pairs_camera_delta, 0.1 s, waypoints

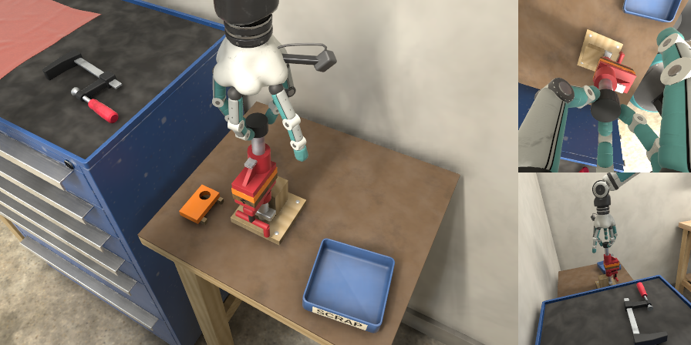R -6 -78 669, 5 64 76, -90 36 -25, 27, tips 0 -23 146, 89 -29 145, 13 18 147, -11 17 146, -89 -29 145. Base. Camera 1504, -5 -65 -76

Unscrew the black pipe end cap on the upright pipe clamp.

position x=+1 y=+1 z=-2 rotation rx=-0.2 ry=+1.6 rz=+1.6 thumb thumb_x=+0 thumb_y=+0 thumb_z=+0 index index_x=+0 index_y=-1 index_z=-1 middle middle_x=+1 middle_y=-1 middle_z=+0 ring ring_x=+1 ring_y=+0 ring_z=-1 little little_x=+0 little_y=+0 little_z=+0 | base forward=+0 left=-1 turn_left=+0.0
